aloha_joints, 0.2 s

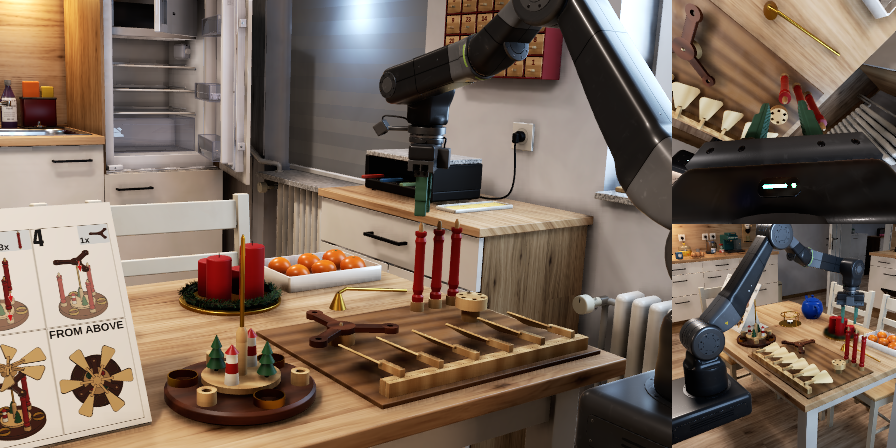R joints -1 49 55 0 75 -41, 693 -55 207, 0 0 -100, 66 -75 0, 40. Torso joints 425. Base. Camera -440 918 449, 81 -56 -18, -56 -83 3
[-0.015, 0.864, 0.967, 0.004, 1.307, -0.712, 0.36, 0.425, 0.000, 0.000, 0.000]

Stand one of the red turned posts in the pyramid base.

[-0.010, 0.871, 0.968, 0.000, 1.296, -0.718, 0.36, 0.425, 0.000, 0.000, 0.000]
